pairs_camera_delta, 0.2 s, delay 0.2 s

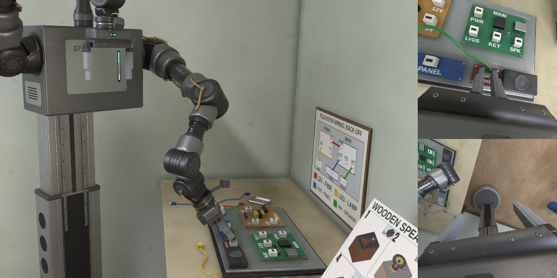R -266 -170 1222, -2 98 21, -73 13 -67, 110. L 64 290 1398, 59 77 23, 11 21 -97, 15. Base. Camera 640, 2 -98 -21

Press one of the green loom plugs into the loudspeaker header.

R: position x=+1 y=+0 z=-1 rotation rx=+0.0 ry=+0.0 rz=+0.0 | L: position x=+0 y=+12 z=+3 rotation rx=-0.1 ry=-0.1 rz=+0.6 grip=-14 | base forward=+0 left=+0 turn_left=+0.0
